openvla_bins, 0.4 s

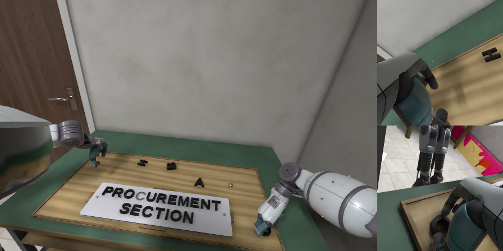R 306 420 688, -6 89 46, -86 19 -47, 24, tips 25 27 133, 25 89 135, 9 54 83. L -447 178 865, -5 89 45, 3 45 -89, 28, tips 24 -24 133, 25 -91 135, 9 -54 92. Base. Camera 689, 5 -89 -46

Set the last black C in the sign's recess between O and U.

112 108 123 128 141 135 21 128 128 128 128 128 128 128 129 126 128 128 128 128 128 128 60 128 128 128 128 128 128 128 128 128 128 128 128
